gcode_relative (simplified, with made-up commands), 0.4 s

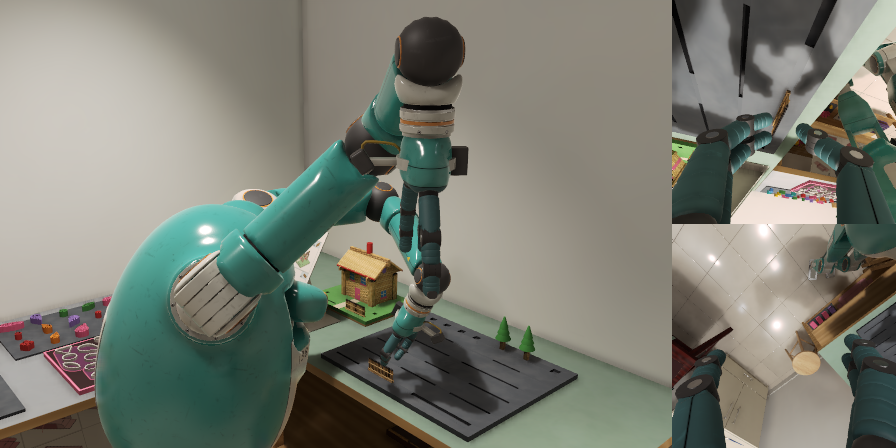R 307 -437 525, 0 0 -100, 0 100 0, 126, tips 0 -75 146, 12 74 147, -12 74 147. L 334 195 77, -32 29 -90, -57 -82 -6, 26, tips 0 22 146, 12 -21 147, -12 -21 146. Base. Camera 200 -1184 789, 1 96 -28, 100 -1 0

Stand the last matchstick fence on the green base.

T2 G91 G1 X-7.6 Y11.2 Z6.5 A0.0 B-0.1 C33.2 S26.0
